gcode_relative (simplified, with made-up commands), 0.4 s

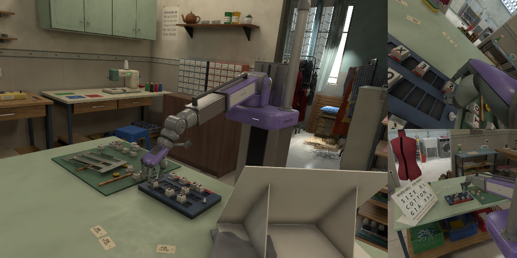R 802 119 44, 0 0 -100, 99 11 0, 14, tips 15 24 122, 15 70 123, 6 36 85, -9 31 78, -18 32 70. Base. Camera 1357 857 518, -68 -68 -27, -72 69 8

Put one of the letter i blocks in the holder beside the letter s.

G91 G1 X-0.4 Y-3.8 Z30.8 A0.0 B0.0 C-0.5 S14.0
